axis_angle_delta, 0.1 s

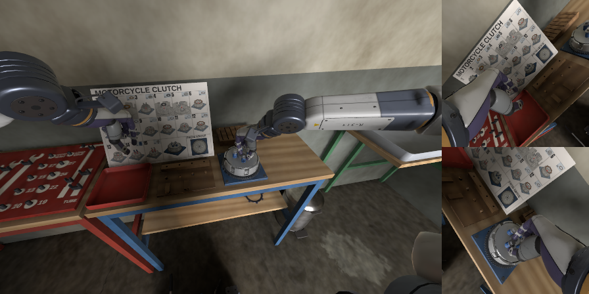R 506 -165 936, -1 0 -100, 89 46 -1, 10, tips 15 29 125, 15 64 125, 7 44 74, -10 40 66, -21 39 60. L 497 177 1033, 0 0 -100, -97 26 0, 11, tips 15 -28 124, 15 -66 126, 7 -43 74, -10 -40 66, -22 -39 59. Base. Camera 133 -15 1308, 75 -13 -65, -18 -98 0

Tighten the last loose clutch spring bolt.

right position: 0.2 0.0 0.0; rotation: 0.07 -0.01 1.00 9.7; gripper: 0.9; thumb: 0.0 -0.1 0.0; index: 0.0 0.0 0.0; middle: 0.0 0.0 0.0; ring: 0.0 0.0 0.0; little: 0.0 0.0 0.0
left position: 0.0 0.0 0.0; gripper: 1.2; thumb: 0.0 0.0 0.0; index: 0.0 0.0 0.0; middle: 0.0 0.0 0.0; ring: 0.0 0.0 0.0; little: 0.1 0.0 0.0
base: 0.0 0.0 0.0
